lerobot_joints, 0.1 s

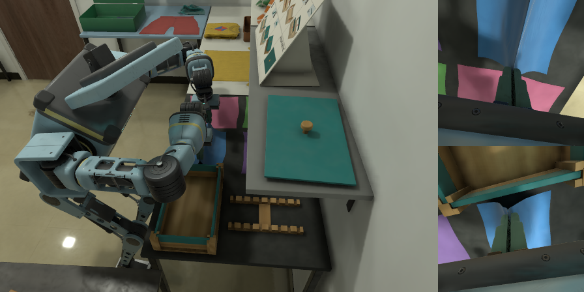R joints 132 13 -94 108 94 -86 3, 427 12 81, 6 -1 -100, -100 -3 -6, 2. L joints 117 56 -77 129 -92 97 -16, 425 231 81, 7 1 -100, -100 -2 -7, 2. Torso joints 308. Base. Camera 632 -769 910, -12 71 -70, 99 14 -3
{"right_j1.pos": 131.9, "right_j2.pos": 12.6, "right_j3.pos": -93.8, "right_j4.pos": 107.6, "right_j5.pos": 93.6, "right_j6.pos": -86.3, "right_j7.pos": 3.2, "right_grip.pos": 2, "left_j1.pos": 117.0, "left_j2.pos": 55.7, "left_j3.pos": -77.2, "left_j4.pos": 128.8, "left_j5.pos": -92.3, "left_j6.pos": 97.4, "left_j7.pos": -16.4, "left_grip.pos": 2, "t1.pos": 308.1, "forward.pos": 0.0, "left.pos": 0.0, "turn_left.pos": 0.0}

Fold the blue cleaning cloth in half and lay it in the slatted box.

{"right_j1.pos": 136.4, "right_j2.pos": 12.7, "right_j3.pos": -92.3, "right_j4.pos": 108.4, "right_j5.pos": 95.3, "right_j6.pos": -87.7, "right_j7.pos": 3.9, "right_grip.pos": 0, "left_j1.pos": 120.8, "left_j2.pos": 55.3, "left_j3.pos": -74.7, "left_j4.pos": 129.6, "left_j5.pos": -90.2, "left_j6.pos": 100.0, "left_j7.pos": -15.2, "left_grip.pos": 1, "t1.pos": 305.7, "forward.pos": 0.0, "left.pos": 0.0, "turn_left.pos": 0.0}
